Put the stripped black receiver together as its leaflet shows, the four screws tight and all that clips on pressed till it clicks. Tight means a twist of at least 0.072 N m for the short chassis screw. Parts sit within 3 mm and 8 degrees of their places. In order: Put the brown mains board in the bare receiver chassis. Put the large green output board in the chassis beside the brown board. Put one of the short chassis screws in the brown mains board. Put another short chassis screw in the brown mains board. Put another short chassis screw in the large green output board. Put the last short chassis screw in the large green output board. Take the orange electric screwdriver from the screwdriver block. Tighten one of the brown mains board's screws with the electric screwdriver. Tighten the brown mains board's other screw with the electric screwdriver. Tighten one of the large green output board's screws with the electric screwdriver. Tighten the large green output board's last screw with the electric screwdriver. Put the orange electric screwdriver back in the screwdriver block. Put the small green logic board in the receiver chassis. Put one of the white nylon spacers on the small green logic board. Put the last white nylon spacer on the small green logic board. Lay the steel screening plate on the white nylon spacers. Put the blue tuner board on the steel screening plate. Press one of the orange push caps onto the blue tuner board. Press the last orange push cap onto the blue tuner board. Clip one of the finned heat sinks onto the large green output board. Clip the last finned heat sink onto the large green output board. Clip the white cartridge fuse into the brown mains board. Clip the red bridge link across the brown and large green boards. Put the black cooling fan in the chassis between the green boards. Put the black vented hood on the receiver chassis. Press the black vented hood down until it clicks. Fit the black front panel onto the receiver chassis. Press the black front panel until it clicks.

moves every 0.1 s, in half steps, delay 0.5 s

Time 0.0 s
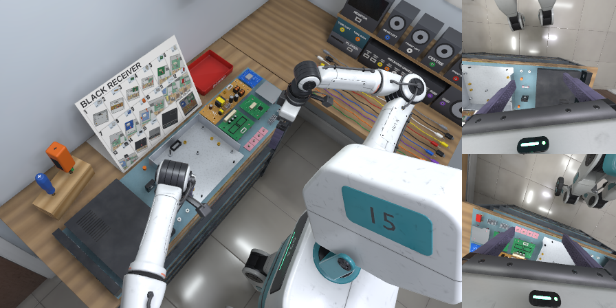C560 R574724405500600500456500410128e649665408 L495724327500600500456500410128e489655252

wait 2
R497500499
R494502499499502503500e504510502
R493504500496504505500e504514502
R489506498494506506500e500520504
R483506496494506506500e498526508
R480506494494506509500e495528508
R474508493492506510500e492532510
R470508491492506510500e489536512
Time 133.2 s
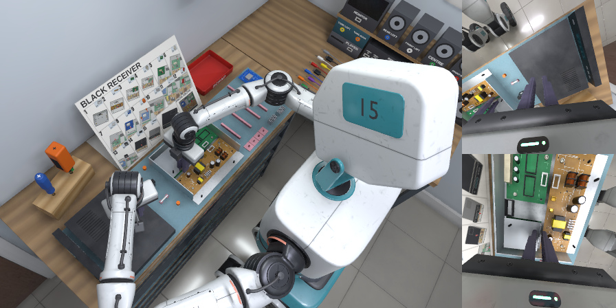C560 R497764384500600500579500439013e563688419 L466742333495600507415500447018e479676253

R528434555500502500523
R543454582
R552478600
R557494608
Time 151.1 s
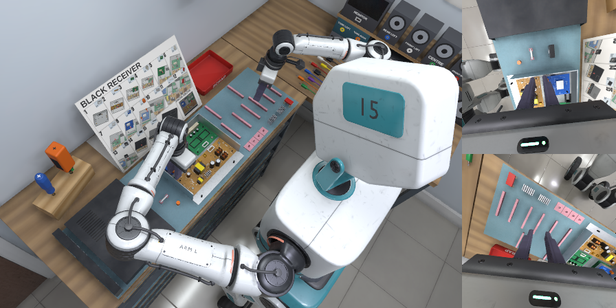C560 R561742455492600502470500405032e642679453 L491751370500600500421500562020e474675297

hold
hold
hold
hold
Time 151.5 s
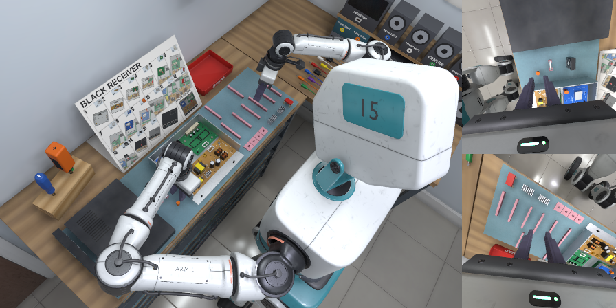C560 R561742455491600502470500405032e642679453 L495754354500600501421499562025e473677283

L500518500e500498504
L498538501e499512506
L498552501e498520504
L499560498
L499548498
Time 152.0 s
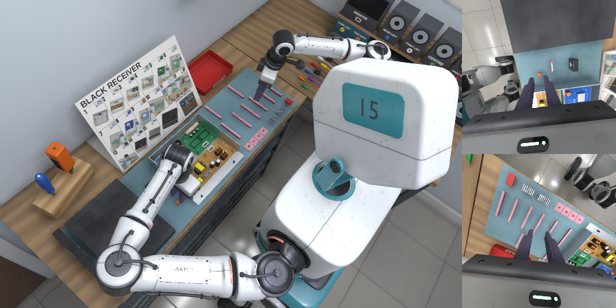C560 R561742455492600503470500405032e642679453 L496755354500600500421500562025e473677283

L500530500
L501514502
hold
hold
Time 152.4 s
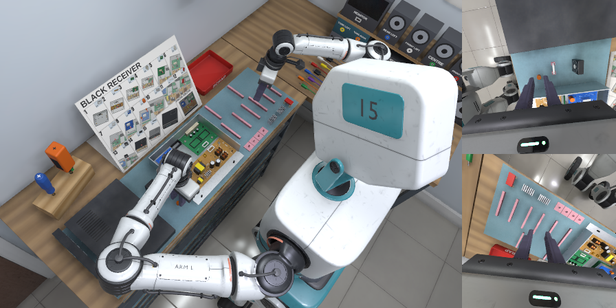C560 R561742455492600503470500405032e642679453 L495764354500600500421500562025e472679284

L500500500500500500475
hold
hold
hold
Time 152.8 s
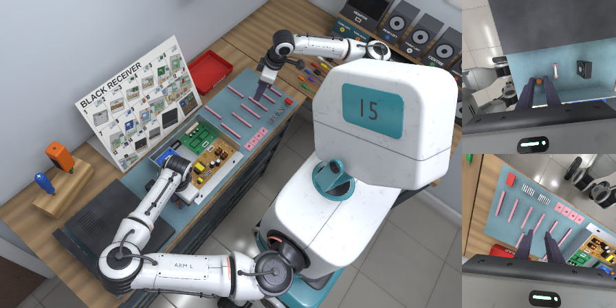C560 R561742455492600503470500405032e642679453 L495770354500600500421500562025e472683285

hold
hold
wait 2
L500478500
L500454500
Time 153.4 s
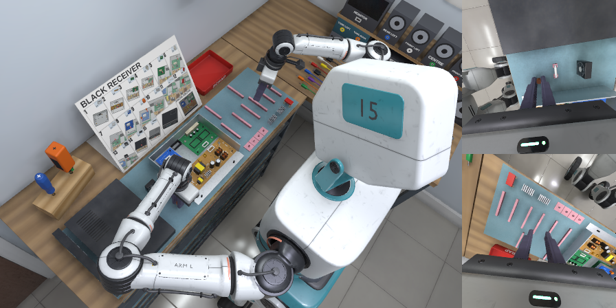C560 R561742455492600503470500405032e642679453 L495770354500600500421500562012e472683285

L500428500
L496412509
L489422543
L482446580e506470569
L476472603e511482592
L473490610e516496596
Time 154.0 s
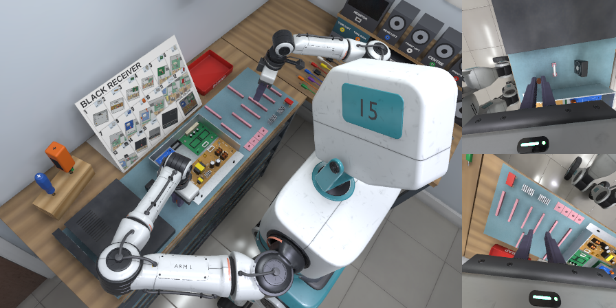C560 R561742455492600503470500405032e642679453 L495765354500600500421500562012e472681284

L475502609e523504595
L475508609
L476522601
L478536585
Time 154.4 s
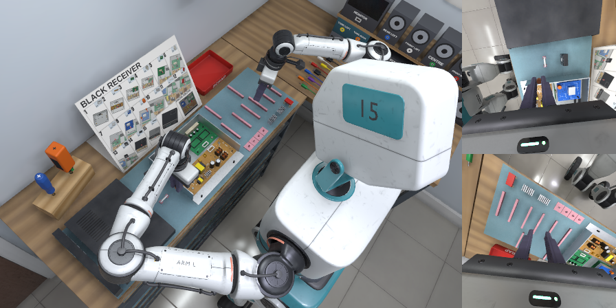C560 R561742454492600503470500405032e642679453 L493749363501600500421501562012e473674291

L486542552
L494538520
L496524505
hold
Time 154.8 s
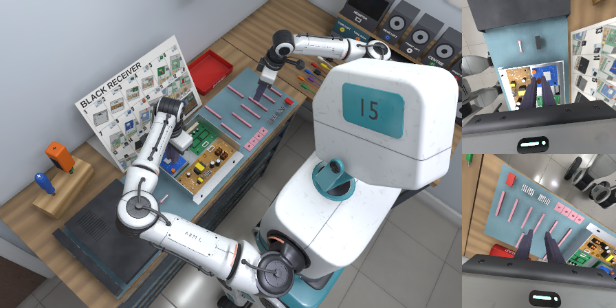C560 R561742455492600503470500405032e642679453 L488748387501600499421502562012e478674313

hold
hold
L500506500
L500514500
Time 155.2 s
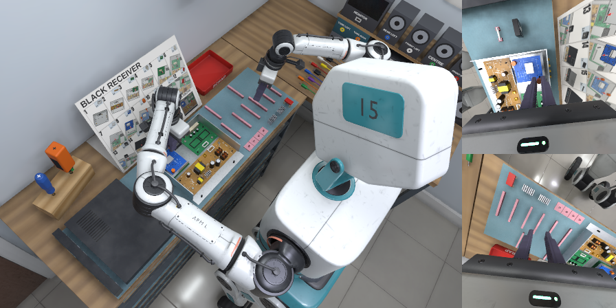C560 R561742455492600503470500405032e642679453 L485756399501600499421501562012e484680325

L500516500
L500512500
L500510500
L500512500
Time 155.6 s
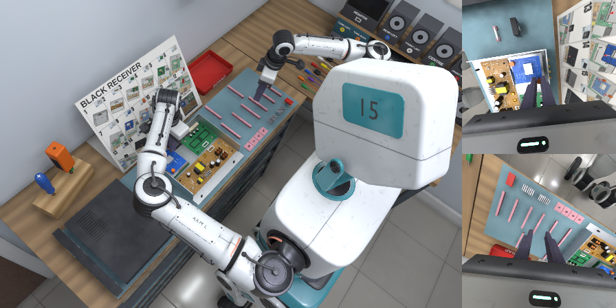C560 R561742455492600503470500405032e642679453 L485757399500600500421500562012e483680325

hold
hold
L500512500
L500516500
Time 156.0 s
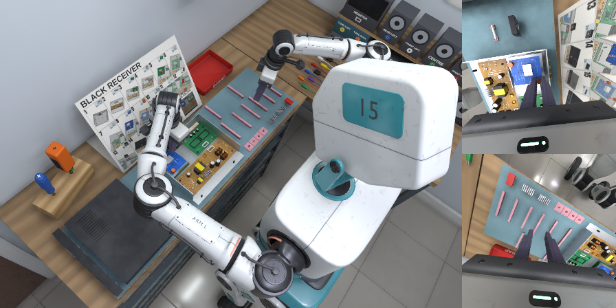C560 R561742455492600503470500405032e642679453 L484760399500600500421500562012e484682325

L500516500
L500514500
L500508500
L500502500
L500498500
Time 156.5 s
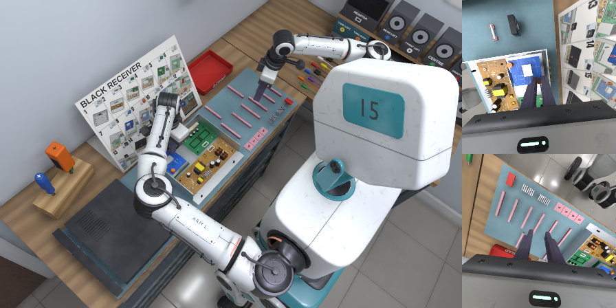C560 R561742454491600503470500405032e642679453 L484761399500600500421500562012e484683325

L500496500
hold
hold
L500496500500500500510
L500496500500500500508
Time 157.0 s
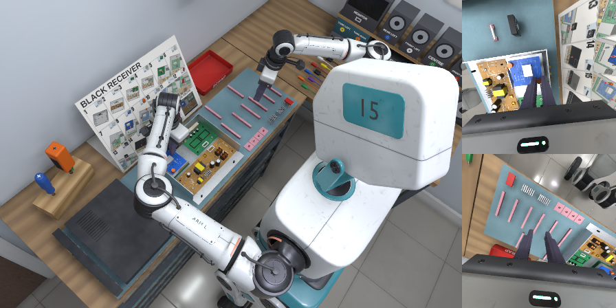C560 R561742455492600503470500405032e642679453 L484761399500600500421500562012e483683325

hold
hold
hold
hold
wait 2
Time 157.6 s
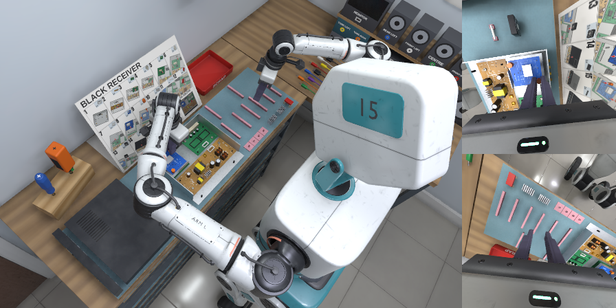C560 R561742455492600503470500405032e642679453 L484761399500600500421500562012e483683325

R521506503499508498518 L500482500e501484502
R545514507498516497500 L500460496500498500500
R574522512498526494500 L494446473500486500500
R592528515497532492500 L485444443502470499500
R597536514496532493500 L476456418503456498500
R589540512496530493500 L474474403503450498500e465478397
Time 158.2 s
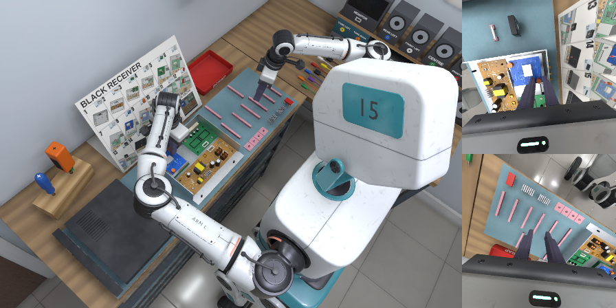C560 R561742455492600503470500405032e642679453 L484760399500600500421500562020e483683325

R560538509497522495500 L472486397503446498500e472480390
R531532504498512497500 L471490395503444498500
R511518502 L471492395501444497500
R501506502 L471492395501446497500
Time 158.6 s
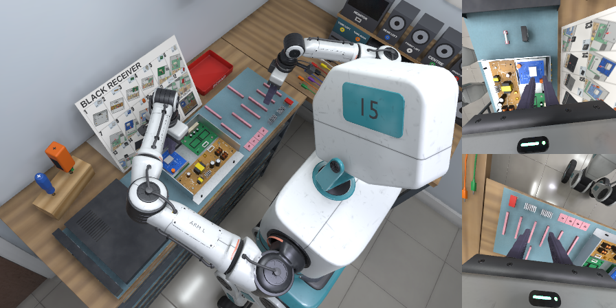C560 R576747457496600502453500412050e653681450 L483750393500600501415500552020e480676318

L469490396502446499500
L469492396503446501500
L473492401503448501500e522502401
L476492414502454499500
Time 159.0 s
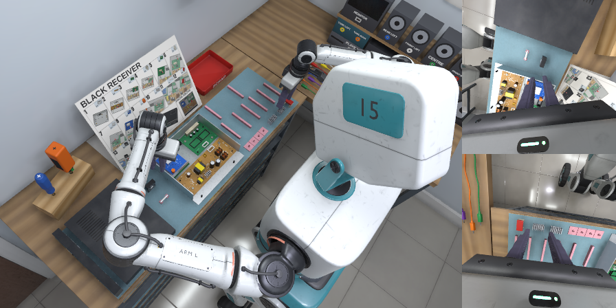C560 R590755459499600500438499421050e664684445 L477745371500600505401499514020e474672293

L482494435500466500500
R500500500 L488498458498478501500
L494498480
hold
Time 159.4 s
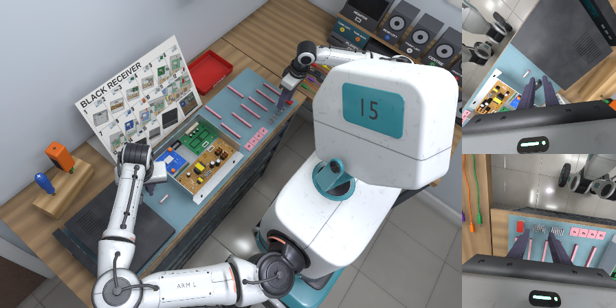C560 R590756459500600500438500421050e664684445 L470743348498600507404500473020e475674268

hold
hold
R500516500
R502534499
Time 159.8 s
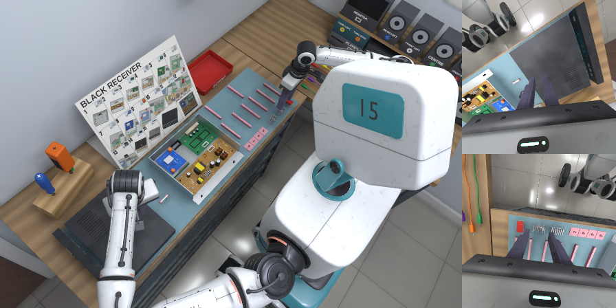C560 R590755459500600500438500421050e664684445 L466742333495600508415500448020e479675253

R502548499
R500552500
R500542500
R500526500
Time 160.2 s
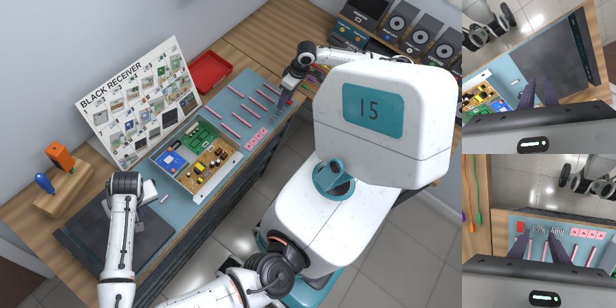C560 R590756459500600500438500421050e664684445 L466742332495600507415500447020e479675253

R500512500
R500504500
hold
R500500500500500500460
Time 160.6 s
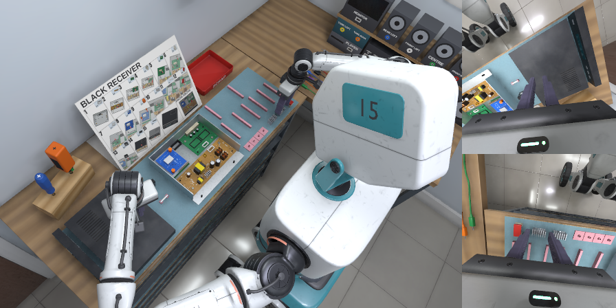C560 R590765459500600500438500421050e663686446 L466742332495600507415500447020e479675253

R500500500500500500460
R500500500500500500460
hold
R500500500500500500460
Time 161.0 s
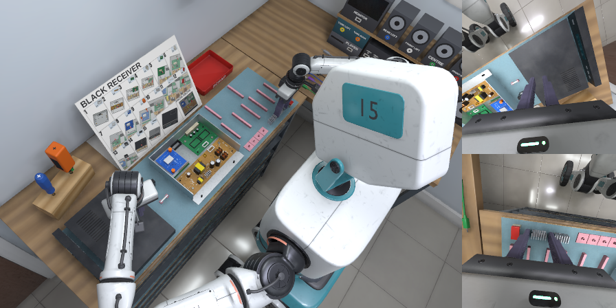C560 R590769459500600500438500421050e663686446 L466742332495600507415500447020e479675253

R500500500500500500490
R500500500500500500490
R500500500500500500490
hold
hold
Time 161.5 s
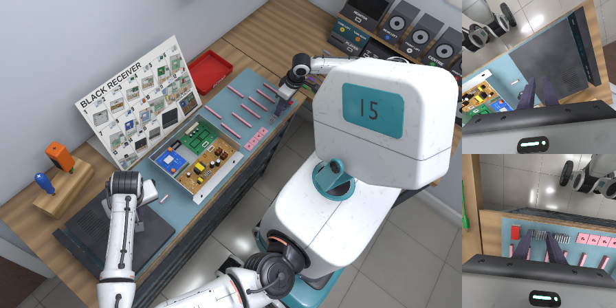C560 R590769459500600500438500421037e663686446 L466742332495600507415500447020e479675253

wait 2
R500476500
R500450500
R496422498 L500500500
R486406493
R453422478e457478518
R416452461e423472532
R396476452
R393492447
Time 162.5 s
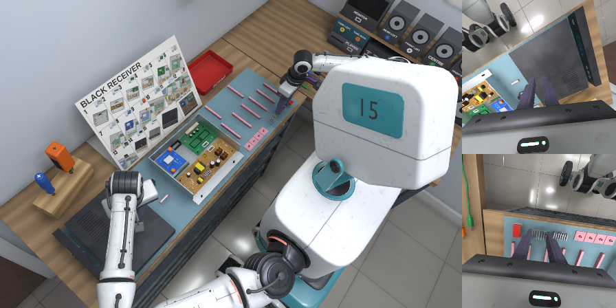C560 R590763459500600500438500421037e664685445 L466742332495600507415500447020e479675253

R392500446
R391500448
R391500448
R391500448e388488491
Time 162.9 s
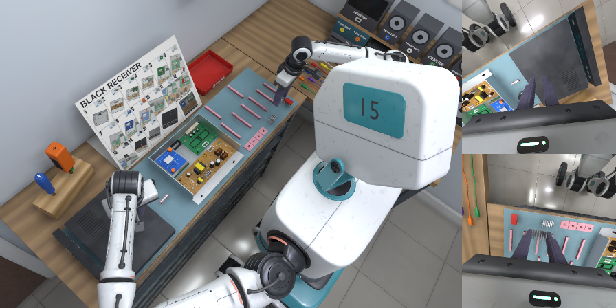C560 R580747454500600500438500421037e655681449 L466742333495600507415500447020e479675253

R391500448
R393500447
R393508447
R398518451
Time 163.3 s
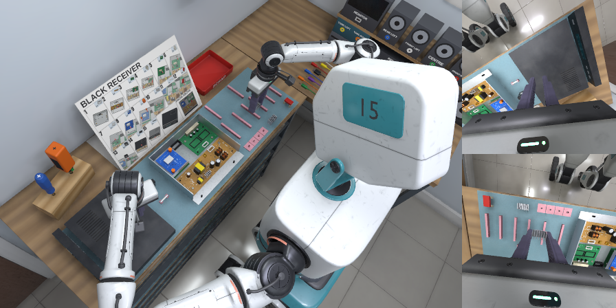C560 R556746443501600500438500421037e630679454 L466742333495600507415500447020e479675253

R420544463
R447568477e453530475
R476566492e481526489
R494548499
